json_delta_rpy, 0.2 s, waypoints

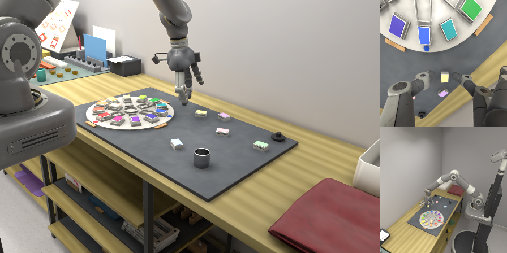R 688 59 87, 12 -12 -99, 90 44 5, 39, tips 0 -32 176, 30 125 157, 0 30 178, -30 122 160. Base. Camera -212 -668 492, 72 56 -41, 63 -78 4

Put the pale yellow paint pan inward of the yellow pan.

{"arm": {"position": {"x": 31.7, "y": -42.1, "z": -19.8}, "rotation": {"roll": 0.0, "pitch": -0.4, "yaw": -0.7}, "grip": 0.25, "thumb": {"thumb_x": 0.0, "thumb_y": -0.2, "thumb_z": -0.1}, "index": {"index_x": 0.0, "index_y": -0.6, "index_z": 0.6}, "middle": {"middle_x": 0.0, "middle_y": 0.1, "middle_z": -0.1}, "ring": {"ring_x": 0.0, "ring_y": 3.5, "ring_z": -3.4}}, "base": {"forward": 0.1, "left": 0.0, "turn_left": 0.0}}
